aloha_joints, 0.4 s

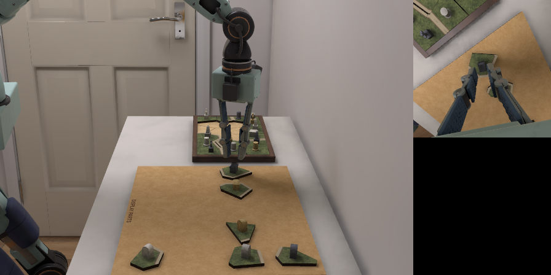R joints 14 47 4 81 -3 52 -71, 599 -120 75, 0 0 -100, 87 -49 0, 23. Torso joints 367. Base. Camera 331 -1270 553, 16 92 -36, 99 -17 1
[0.251, 0.819, 0.066, 1.415, -0.060, 0.912, -1.233, 0.16, 0.367, 0.000, 0.000, 0.000]

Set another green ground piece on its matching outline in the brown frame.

[0.251, 0.872, 0.065, 1.421, -0.064, 0.854, -1.230, 0.19, 0.367, 0.000, 0.000, 0.000]
